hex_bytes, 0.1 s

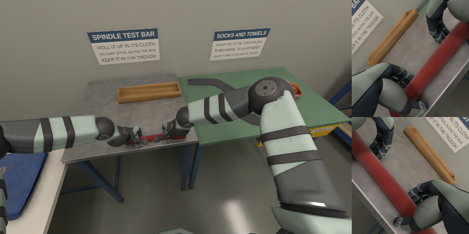R -43 590 414, -10 99 -3, -30 0 95, 45, tips 13 11 104, 18 68 105, 3 68 105, -10 69 102. L -169 585 388, 10 99 1, 4 0 -100, 49, tips 13 -8 104, 18 -70 105, 4 -70 105, -10 -71 102. Base. Camera 1463, 0 74 67, 100 0 0

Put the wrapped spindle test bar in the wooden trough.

8007FC8068008008007068008008008008008008008008008008008007FD80281D80080080062F800800800800800800800800800800800800800800800
